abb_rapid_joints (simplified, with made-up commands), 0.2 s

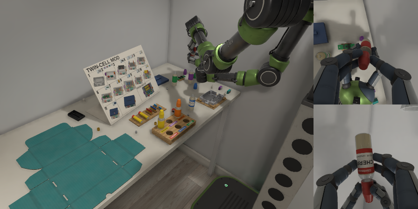R joints -14 3 77 -100 -79 6, 640 -281 994, 92 -40 4, 40 90 -16, 25, tips 0 -22 145, 12 20 147, -12 19 146. L joints -37 37 69 41 -67 98, 623 -268 1040, 38 -29 -88, -31 -93 18, 12, tips 0 14 144, 12 -14 145, -12 -16 146. Torso joints 697. Base. Camera -121 891 1545, 55 -61 -57, -73 -69 3
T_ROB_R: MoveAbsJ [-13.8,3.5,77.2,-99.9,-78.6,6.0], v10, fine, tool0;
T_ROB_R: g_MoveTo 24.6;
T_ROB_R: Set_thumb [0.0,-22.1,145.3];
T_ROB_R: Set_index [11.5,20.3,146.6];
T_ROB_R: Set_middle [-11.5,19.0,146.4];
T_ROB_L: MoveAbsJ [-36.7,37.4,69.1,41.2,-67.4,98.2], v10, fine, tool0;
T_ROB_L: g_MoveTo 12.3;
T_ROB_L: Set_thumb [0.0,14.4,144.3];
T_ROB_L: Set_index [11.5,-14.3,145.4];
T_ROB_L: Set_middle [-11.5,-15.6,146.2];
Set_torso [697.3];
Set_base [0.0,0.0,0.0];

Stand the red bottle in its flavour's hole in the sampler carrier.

T_ROB_R: MoveAbsJ [-12.4,1.4,79.8,-101.4,-73.6,4.5], v60, fine, tool0;
T_ROB_R: g_MoveTo 9.6;
T_ROB_R: Set_thumb [0.0,-1.0,137.4];
T_ROB_R: Set_index [11.5,5.8,142.0];
T_ROB_R: Set_middle [-11.5,0.7,139.2];
T_ROB_L: MoveAbsJ [-36.5,46.0,57.3,39.0,-90.2,65.2], v300, fine, tool0;
T_ROB_L: g_MoveTo 0.0;
T_ROB_L: Set_thumb [0.0,-4.1,135.6];
T_ROB_L: Set_index [11.5,-3.1,140.9];
T_ROB_L: Set_middle [-11.5,-0.2,139.8];
